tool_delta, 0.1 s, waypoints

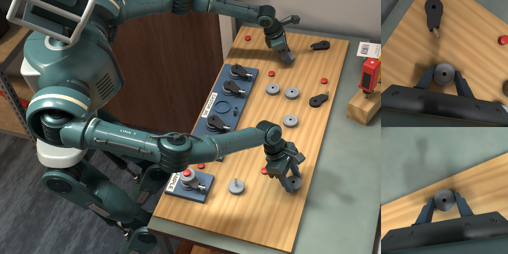R 143 1360 922, 33 92 -20, -51 0 -86, 49. L 195 1360 1484, 37 93 0, -1 1 -100, 49. Base. Camera 1390, -9 75 65, 99 12 0

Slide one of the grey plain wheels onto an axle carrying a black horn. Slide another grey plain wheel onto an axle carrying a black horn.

R508500482500500500490 L511500472500500500490 B500500500
